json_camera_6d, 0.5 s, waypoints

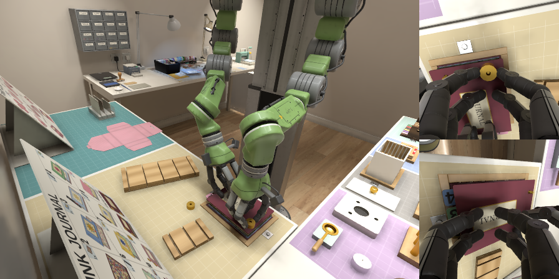R 58 154 682, 30 95 12, 61 -10 -78, 15, tips 18 -15 146, 18 16 147, -18 16 147, -18 -16 146. L 96 203 609, -5 87 49, -85 22 -47, 21, tips 19 17 147, 18 -20 147, -18 -12 145, -18 12 145. Base. Camera 518, 5 -87 -49
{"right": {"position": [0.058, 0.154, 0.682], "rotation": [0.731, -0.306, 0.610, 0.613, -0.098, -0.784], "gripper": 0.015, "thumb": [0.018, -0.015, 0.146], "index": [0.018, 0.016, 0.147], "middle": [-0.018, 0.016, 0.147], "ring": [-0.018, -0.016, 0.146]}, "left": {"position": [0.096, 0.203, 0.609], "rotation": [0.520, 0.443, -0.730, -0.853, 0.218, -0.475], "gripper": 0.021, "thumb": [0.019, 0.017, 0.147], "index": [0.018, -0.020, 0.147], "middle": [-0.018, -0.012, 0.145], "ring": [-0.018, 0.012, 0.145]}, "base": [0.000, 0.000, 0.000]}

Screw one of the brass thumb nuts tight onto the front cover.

{"right": {"position": [0.058, 0.157, 0.684], "rotation": [0.730, -0.306, 0.611, 0.615, -0.097, -0.783], "gripper": 0.022, "thumb": [0.017, -0.022, 0.149], "index": [0.018, 0.016, 0.147], "middle": [-0.018, 0.016, 0.147], "ring": [-0.018, -0.016, 0.146]}, "left": {"position": [0.090, 0.207, 0.603], "rotation": [0.833, 0.309, -0.460, -0.552, 0.387, -0.739], "gripper": 0.033, "thumb": [0.019, 0.024, 0.147], "index": [0.018, -0.027, 0.147], "middle": [-0.018, -0.021, 0.145], "ring": [-0.018, 0.021, 0.145]}, "base": [0.000, 0.000, 0.000]}
